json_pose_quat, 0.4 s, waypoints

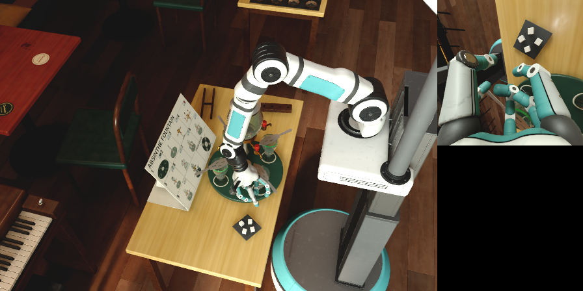R 385 162 151, -39 18 -90, 38 -86 -33, 42, tips 0 -49 147, 20 -6 146, -10 -15 113, -12 16 147, -47 -15 147. Base. Camera 204 1054 1609, 21 -59 -78, -96 -27 -5
{"arm": {"position": [0.385, 0.162, 0.151], "rotation": [0.136, -0.950, -0.222, 0.172], "gripper": 0.042, "thumb": [0.000, -0.049, 0.147], "index": [0.020, -0.006, 0.146], "middle": [-0.010, -0.015, 0.113], "ring": [-0.012, 0.016, 0.147], "little": [-0.047, -0.015, 0.147]}, "base": [0.000, 0.000, 0.000]}

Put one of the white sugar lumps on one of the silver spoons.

{"arm": {"position": [0.452, 0.192, 0.069], "rotation": [0.191, -0.950, -0.148, 0.196], "index": [0.020, -0.006, 0.147], "middle": [-0.011, -0.015, 0.113], "little": [-0.046, -0.015, 0.147]}}
